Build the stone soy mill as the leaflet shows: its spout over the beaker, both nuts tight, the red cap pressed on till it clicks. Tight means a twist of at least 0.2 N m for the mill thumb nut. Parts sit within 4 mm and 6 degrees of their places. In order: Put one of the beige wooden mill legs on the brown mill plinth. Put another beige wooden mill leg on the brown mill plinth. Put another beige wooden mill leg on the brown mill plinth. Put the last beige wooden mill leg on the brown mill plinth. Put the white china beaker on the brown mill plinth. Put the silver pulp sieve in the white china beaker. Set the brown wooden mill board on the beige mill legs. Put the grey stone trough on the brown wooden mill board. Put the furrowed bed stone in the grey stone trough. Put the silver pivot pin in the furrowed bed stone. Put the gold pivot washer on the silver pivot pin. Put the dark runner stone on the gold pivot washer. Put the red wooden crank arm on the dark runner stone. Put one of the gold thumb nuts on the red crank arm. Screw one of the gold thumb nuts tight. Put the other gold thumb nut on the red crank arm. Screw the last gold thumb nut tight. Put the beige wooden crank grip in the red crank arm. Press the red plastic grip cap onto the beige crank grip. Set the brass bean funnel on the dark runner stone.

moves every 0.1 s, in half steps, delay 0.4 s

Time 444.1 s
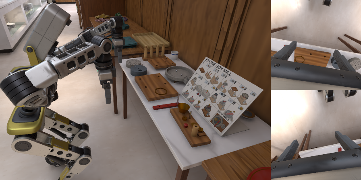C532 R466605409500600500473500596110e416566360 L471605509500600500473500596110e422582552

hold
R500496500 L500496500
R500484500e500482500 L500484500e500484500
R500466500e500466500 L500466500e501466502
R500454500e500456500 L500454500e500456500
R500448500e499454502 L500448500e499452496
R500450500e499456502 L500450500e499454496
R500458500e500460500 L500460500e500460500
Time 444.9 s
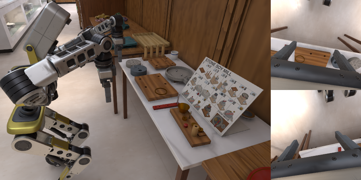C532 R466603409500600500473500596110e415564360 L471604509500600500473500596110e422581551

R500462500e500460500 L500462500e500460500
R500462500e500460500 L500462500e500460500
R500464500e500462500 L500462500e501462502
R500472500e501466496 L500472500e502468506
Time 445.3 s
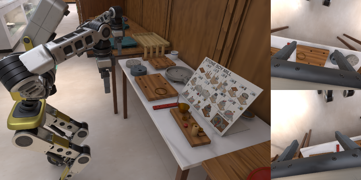C532 R466591409500600500473500596110e415554361 L471592509500600500473500596110e422571551

Re501480496 L500488500e502482506
R500498500
hold
hold
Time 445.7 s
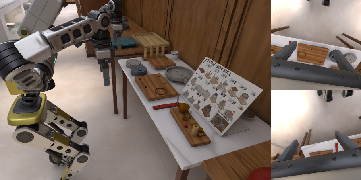C532 R466583409500600500473500596110e415545361 L471583509500600500473500596110e422562551

hold
L500498500
R499500498500502500500
R501500496500504500500
R500500492502510499500
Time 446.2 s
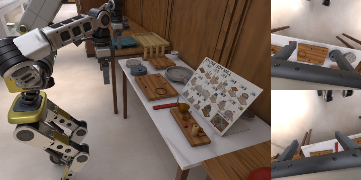C532 R466582409500600500473500596110e416543360 L471583509500600500473500596110e422560552

R500498485501516498500
R501500479501520498500
R500500475501526498500e482506488
R499502471504532499500e478506487
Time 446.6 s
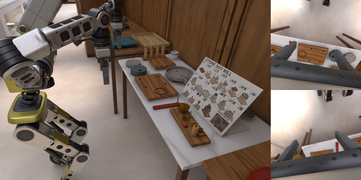C532 R466582408500600500475500597110e415543360 L471583509500600500473500596110e422560552

R498502468506536498500e477512483
R499504465506540498500e478518479
R499506463506544498500e476520479
R496510462508548500500e475524477
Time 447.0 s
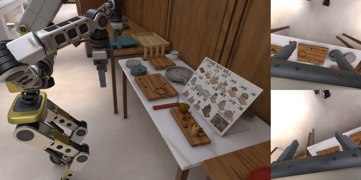C532 R466582403502600502493498600110e413545357 L471583509500600500473500596110e422560552

R496512462508552500500e475528476
R496516462511554501500e477532477
R495520466513556503500
R496524468514558505500
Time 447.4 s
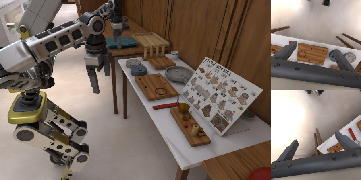C532 R466583396504600506525493597110e408548353 L471583509500600500473500596110e422560552

R497528472512558507500e484540479
R498530478515558509500e491542482
R500532484515558510500e493544483
R501534489516558512500e500548485
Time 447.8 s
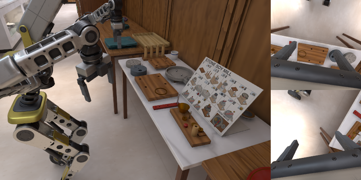C532 R465587388507599513563485577110e402556348 L471583509500600500473500596110e422560552

R503536497514556515500e507548488
R507536504515556517500e512546491
R509536510513554517500e517546493
R509534518511552518500e522544496
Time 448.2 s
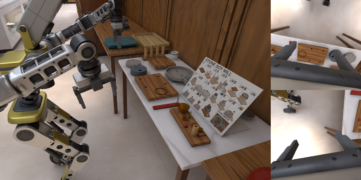C532 R465594383508597521590484540110e399565343 L471583509500600500473500596110e422560552

R513530526509550518500e529542499
R514526529509548518500e529534501
R514522531507546519500e532528502
R515520535503546518500e535520505
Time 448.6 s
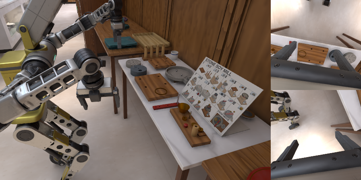C532 R466602384506595529600494498110e401576341 L471583509500600500473500596110e422560552

R516516537500544516500e537514507
R514512538498542515500
R514508536495542514500
R513504534495542512500e539504515
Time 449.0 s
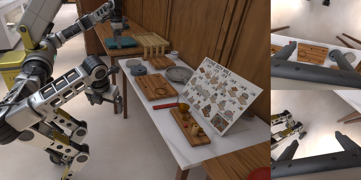C532 R469608391504594533592509462110e408584341 L471583509500600500473500596110e422560552

R513500532494540510500e533490514 Le500498500
R512498530492540508500e529482515
R513494527489544507500e531476515 Le500500500
R512494524489540505500e527478516
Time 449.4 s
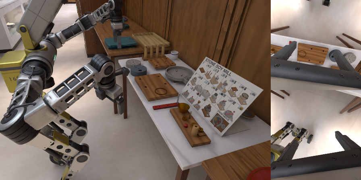C532 R473610399503596529573517434110e416587344 L471583509500600500473500596110e422560552

R510494516490536503500e520478513
R509492512490536501500e518478512
R509490510489534499500e513476509
R508492506491532498500e511472512
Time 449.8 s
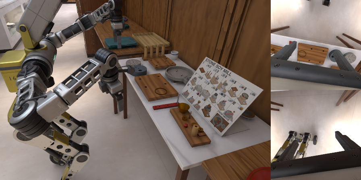C532 R475610405505597523552517417110e423583347 L471583509500600500473500596110e422559552

R507490504493530496500e506476509
R507490502493528496500e506478509
R506490500493524496500e506480509
R506492498493522496500e503482505
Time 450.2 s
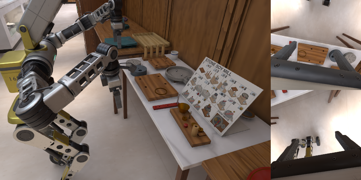C532 R477608408509599513527510404110e428578350 L471583509500600500473500596110e422559552

R503494497495518495500e502484506
R504494499497514497500
R502494499498512499500
R501496498498508499500
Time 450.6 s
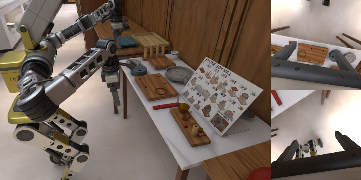C532 R479606408515599504504503400110e429573351 L471583509500600500473500596110e422560552

R501498498499504498500
hold
R500500500
hold
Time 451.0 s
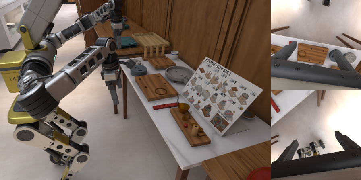C532 R479605408517599499493500400110e429571352 L471583509500600500473500596110e422560552

hold
B500500501
B503500506
B509500516
B515500527
R503500503 B521501537
B526501546
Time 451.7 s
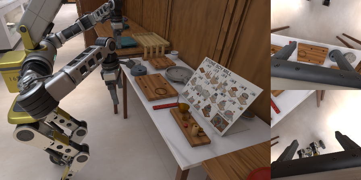C532 R480604408517598499493500400110e429571352 L471583509500600500473500596110e422560552

R501500504 B530501554
L501502502 B534502562
L499500502 B537503568
B540503572
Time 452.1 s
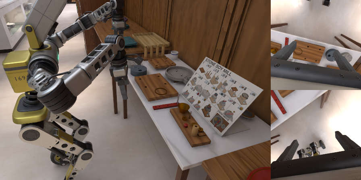C532 R487604416517598500499500400110e443571360 L473583517500600500467500594110e421560558

B542503575
L500500500 B542503578
R501500502 B542503578
B542503576
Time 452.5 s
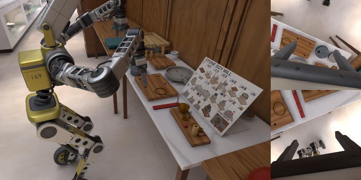C532 R507604444517598503516500401110e475571382 L475583540500600500451500587110e416560572

B540503573
B538502570
B535502564
R499500498 B531502557
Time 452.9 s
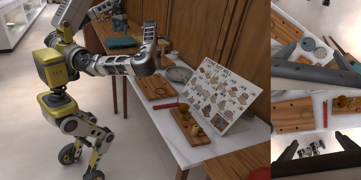C532 R526604490516599507541500409110e509571418 L470583575500600500430500571110e406560589

B527502549
B522501540
L501500498 B517500530
B511500520
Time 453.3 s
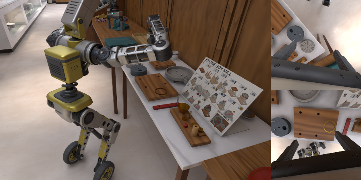C532 R533604531514599510560500420110e531570456 L459583602500600500416500555110e394560601

R501500496 B505500510
B502500499
L501498498 B505500488
B511500477
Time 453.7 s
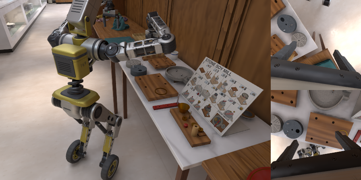C532 R532605556512599512570500428110e540571481 L450583616500600500410500543110e386560608

R502500501 L503502503 B516499466
R502500499 L502502501 B520499456
B524499448
B528499441
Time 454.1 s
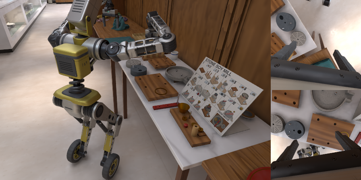C532 R533604557512598512570500428110e541571483 L451582618500600500410500543110e387560609

B531498434
R501502498 L502500499 B533498428
B534497425
B535497423
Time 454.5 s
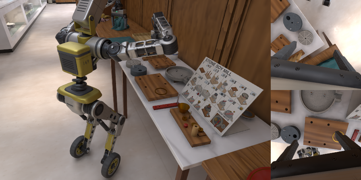C532 R543604549514598511560500420110e541571474 L470583619500600500416500554110e405560619

B535497422
B534498423
B533498426
B532498431
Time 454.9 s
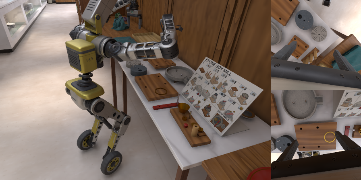C532 R556605532516598507541500409110e538571459 L500583617500600500430500571110e437560631

B530498436
B526498443
B522499451
R500498500 B518500460
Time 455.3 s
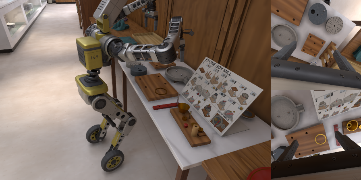C532 R566605511517598504519500402110e532571444 L532583607500600500449500586110e473560635

R501498502 L499500502 B514500470
B509500480
R499500502 B504500491
hold
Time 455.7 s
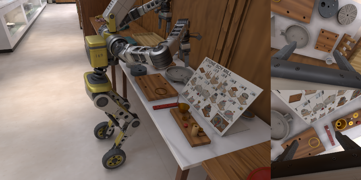C532 R570605494517598501501500400110e525571435 L554583594500600500465500594110e501560632

L499500502
hold
L500500500
hold
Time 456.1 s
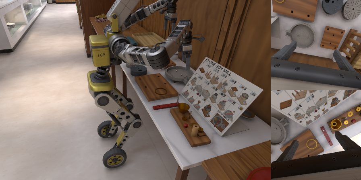C532 R571604488517598499494500400110e522571432 L561583589500600500471500596110e511560631

hold
L490516523500496500460e483498529
L476532552500492500460e460494560
L465546578500486500460e438490578
L457556590500482500486e422490582
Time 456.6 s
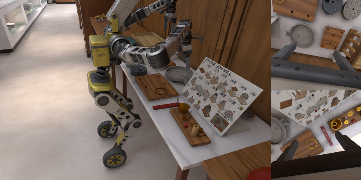C532 R571604488517598499495500400110e522571432 L561583589500600500471500596110e511560631

L453562597500480500500e420508583
L453562597498478501500e427530577
L453564597498478501500e429540568
L454564599501478502500e427544561
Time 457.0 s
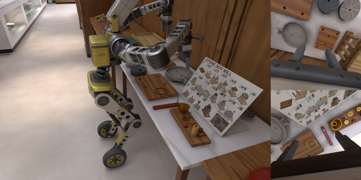C532 R571604488517598499495500400110e522571432 L556589600500600501465500594058e503558642

L454562599502478501500e426540550
L455562597500478500500
L453562597500478500500
L454562599500480500500
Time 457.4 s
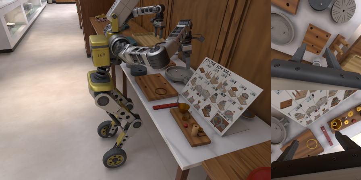C532 R571604488517598499494500400110e522571432 L545605624500600500449501586056e486563659

L454562599500482500500
L457560594502484501500
L465550573502488501500
L476538550500492500500
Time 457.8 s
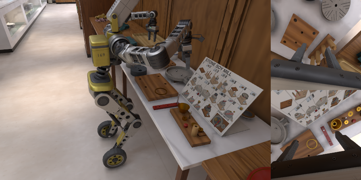C532 R571604488517598499494500400110e522571432 L534619645500600500435500576056e469573669

L488522526
L496506507502498499500
hold
hold
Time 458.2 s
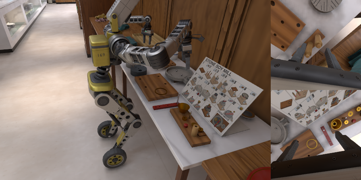C532 R571604488517598499494500400110e522571432 L526631664500600500427500568056e455581673

L504522499
L506546498
L502564499
L500570500
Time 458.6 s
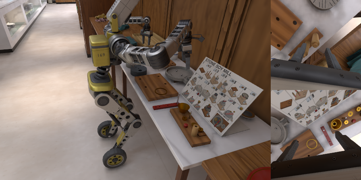C532 R571604488517598499494500400110e522571432 L525633666500600500426500567056e453582673

L500566500
L500554500
L500540500
L500526500
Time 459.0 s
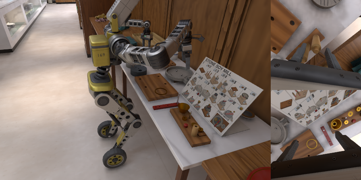C532 R571604488517598499494500400110e522571432 L525644665500600500426500567056e454584673

L500512500
hold
hold
L500500500500500500460
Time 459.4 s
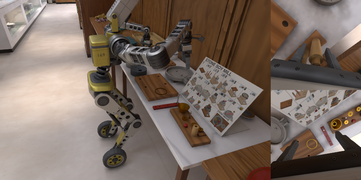C532 R571604488517598499494500400110e522571432 L525654665500600500426500567056e455587673

L500500500500500500460
L500500500500500500462
hold
hold
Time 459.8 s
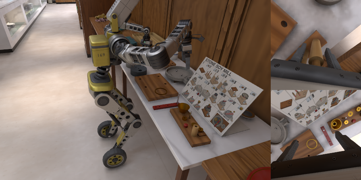C532 R571604488517598499494500400110e522571432 L525655665500600500426500567053e455587673

hold
L500480500
L501458496
L507444471498506501500
L512442443498514501500e518478497
L517456415500522500500
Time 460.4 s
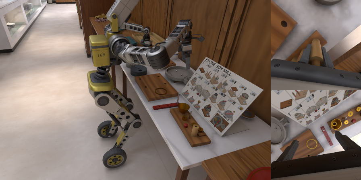C532 R571604488517598499494500400110e522571432 L525655665500600500426500567029e455587673

L520476395500530500500
L522492387501534502500
L523498384500536500500
L523500384498538501500e577486478
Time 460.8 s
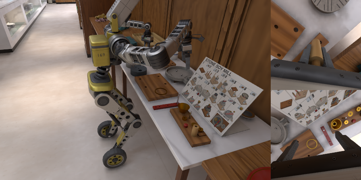C532 R571604488517598499494500400110e522571432 L527643657501600500431500572029e456584673

L523500384498538501500e583484470
L524500386500538500500e585486463
L522500387500538500500
L521500385498538501500
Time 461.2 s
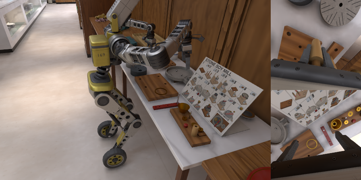C532 R571604488517598499494500400110e522571432 L532641632500600501453500588029e469582671

L523504384498538499500
L524508386499536498500
L522512387500534500500e579502421
L522514387498532501500e571502415
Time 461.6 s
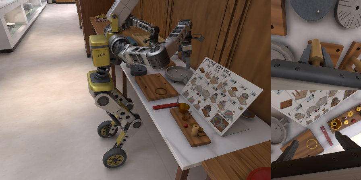C532 R571604488517598499494500400110e522571432 L537641606499600501480499598029e488579662

L522512393498528499500
L517510415499520498500
L513506439500514500500
L506504469
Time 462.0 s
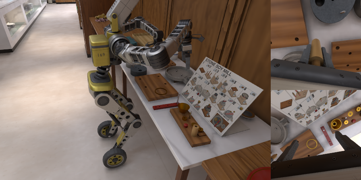C532 R571604488517598499494500400110e522571432 L542643581499600501508499600029e507579646

hold
L500500500
hold
L500500500499500498500
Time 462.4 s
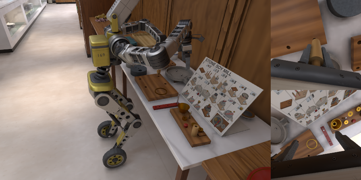C532 R571604488517598499494500400110e522571432 L545646564499600501522500598029e517581630

L500510500
L502520499499500496500
L502524499
L500524500
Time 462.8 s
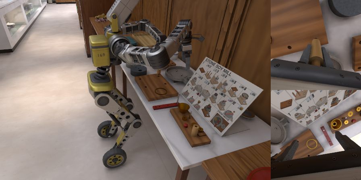C532 R571604488517598499494500400110e522571432 L545646563500600500522500598029e518581629

L500524500
L500522500
L500514500
hold
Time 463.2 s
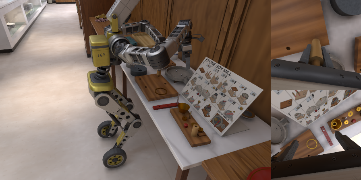C532 R571604488517598499494500400110e522571432 L545650563502600500522500598029e518583630

hold
L500502500500500500516
hold
hold
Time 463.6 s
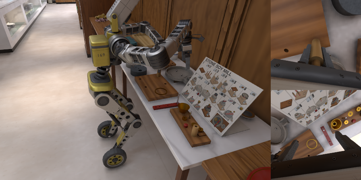C532 R571604488517598499494500400110e522571432 L545653563502600500522500598029e518585629

hold
L500484500
L500458500
L500428500
L501400502
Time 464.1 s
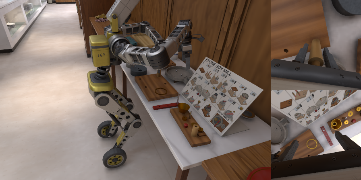C532 R571604488517598499494500400110e522571432 L546654563502600500522500598045e518585629

L498404523501486502511
L497434559504466501500
L496468580507450502500e465470548
L494488580507440504500
